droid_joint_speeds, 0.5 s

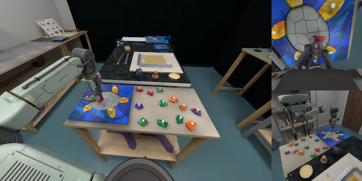R joints -86 102 78 102 -105 -98 84, 631 266 75, 0 -1 -100, -98 22 -1, 9. Torso joints 619. Base. Camera 239 7 495, 74 6 -67, 9 -100 0

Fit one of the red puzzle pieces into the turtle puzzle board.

[-0.07, -0.03, 0.01, -0.09, 0.04, -0.02, 0.22, 0.94, -0.001, 0.000, 0.000, 0.000]
